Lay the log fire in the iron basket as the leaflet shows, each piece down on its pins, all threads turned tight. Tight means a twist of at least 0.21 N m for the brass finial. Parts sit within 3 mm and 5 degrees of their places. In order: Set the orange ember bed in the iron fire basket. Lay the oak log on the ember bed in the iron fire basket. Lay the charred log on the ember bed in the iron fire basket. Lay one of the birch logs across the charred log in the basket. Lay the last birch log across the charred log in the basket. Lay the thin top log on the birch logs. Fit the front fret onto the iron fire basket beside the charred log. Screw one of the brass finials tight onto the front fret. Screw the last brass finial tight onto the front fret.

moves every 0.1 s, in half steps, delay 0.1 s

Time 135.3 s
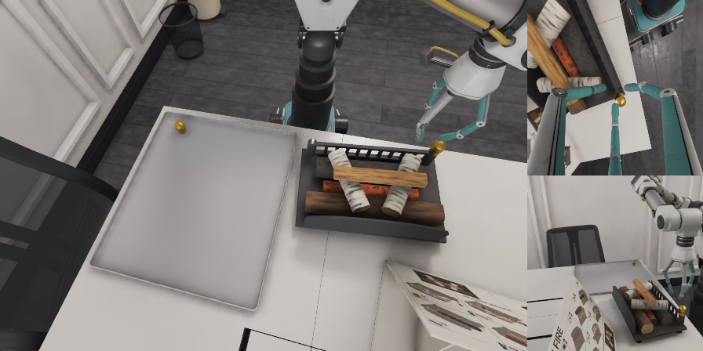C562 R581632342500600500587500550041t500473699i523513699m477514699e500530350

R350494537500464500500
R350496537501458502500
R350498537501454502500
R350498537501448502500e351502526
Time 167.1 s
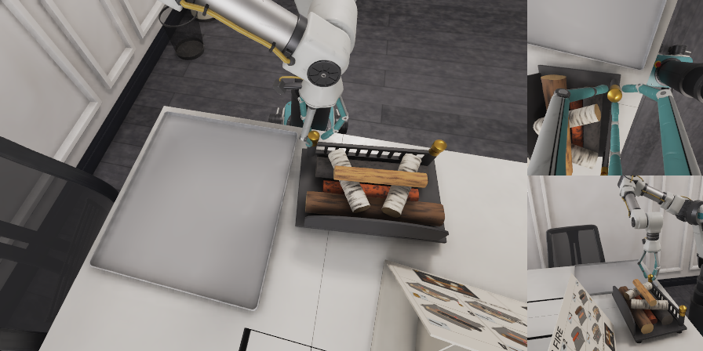C562 R522644350500600500544500590032t500478699i519511700m480512700e444530358

R503498501498350501500
R503498501498350501500e484530495
R503498501500350500500
R503498501500352500500
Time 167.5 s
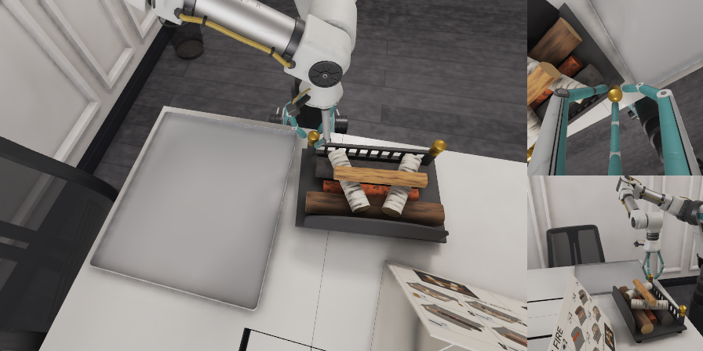C562 R522644350500600500467500594033t500477699i520511700m480512700e442535357

R503498501500352500500e484528497
R501498502500352500500
R501498504500350500500
R501498502500350500500
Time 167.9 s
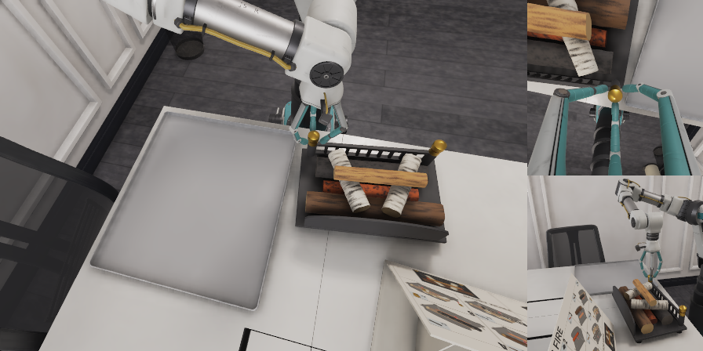C562 R522644350500600500410500543033t500477699i520511700m480512700e440539356

R503500501500350500500e487526498
R503498501500352500500
R503498503500352500500
R503498503500352500500e491520499
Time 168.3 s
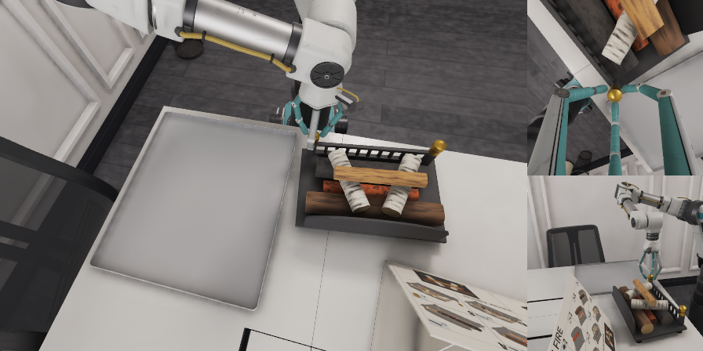C562 R522644350500600500406500465033t500477699i520511700m480512700e439543356

R501498502500350500500
R503498501500350500500
R503498501500350500500e489524499
R503498501500352500500
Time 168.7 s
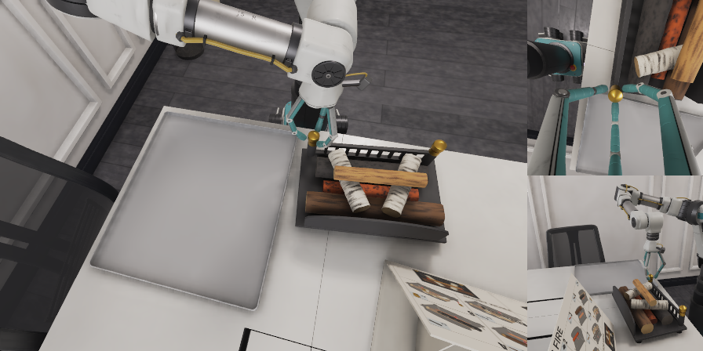C562 R522644350500600500468500405033t500477699i520511700m480512700e437547355

R503498501500352500500e492516501
R503500501500352500500
R503498501500358500500
R501498502500394500500
